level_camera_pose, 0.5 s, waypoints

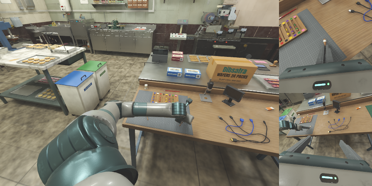R 548 384 161, -5 62 78, 91 34 -21, 128. L 296 623 560, 40 79 47, 76 0 -65, 5. Camera 660, 0 58 81, 100 0 0
R637596290495562578591534479128 L574656390540579547576500435005

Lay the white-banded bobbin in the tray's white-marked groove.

L553648431524582552591499459000
